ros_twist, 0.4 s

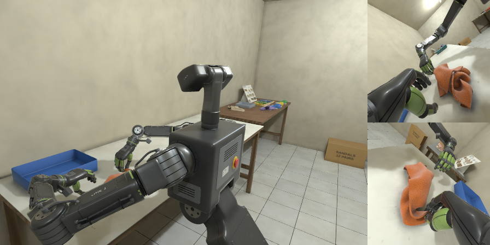R 541 -65 846, 1 3 -100, 3 100 3, 0, tips 17 46 121, 21 60 125, 4 57 124, -12 54 122, -28 57 110. L 505 179 876, 9 -54 -83, -12 83 -55, 48, tips 15 -16 124, 21 -78 125, 4 -79 125, -12 -79 122, -28 -81 109. Base. Camera -318 694 1438, 53 -81 -27, -83 -56 5

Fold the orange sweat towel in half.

right_twist: {linear: {x: -0.014, y: -0.051, z: 0.116}, angular: {x: 0.04, y: 0.01, z: -0.37}}
right_gripper: {position: 0.000}
right_thumb: {thumb_x: -0.001, thumb_y: 0.003, thumb_z: 0.000}
right_index: {index_x: 0.001, index_y: -0.003, index_z: 0.001}
right_middle: {middle_x: 0.000, middle_y: -0.003, middle_z: 0.002}
right_ring: {ring_x: 0.000, ring_y: -0.002, ring_z: 0.000}
right_little: {little_x: 0.001, little_y: -0.003, little_z: 0.000}
left_twist: {linear: {x: -0.016, y: 0.036, z: 0.066}, angular: {x: 0.29, y: 0.06, z: 0.23}}
left_gripper: {position: 0.051}
left_thumb: {thumb_x: 0.000, thumb_y: 0.002, thumb_z: 0.000}
left_index: {index_x: 0.000, index_y: -0.003, index_z: 0.000}
left_middle: {middle_x: 0.000, middle_y: -0.003, middle_z: 0.000}
left_ring: {ring_x: 0.000, ring_y: 0.000, ring_z: 0.000}
left_little: {little_x: 0.000, little_y: -0.003, little_z: 0.000}
cmd_vel: {linear: {x: 0.000, y: 0.000}, angular: {z: 0.000}}
